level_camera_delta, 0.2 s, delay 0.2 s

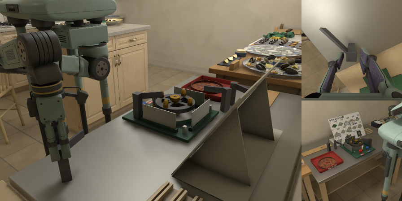R -235 342 503, 0 100 0, 40 0 -92, 44. Base. Camera 445, -1 40 92, 100 2 0

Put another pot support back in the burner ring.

R500512500500500500500 B500500500
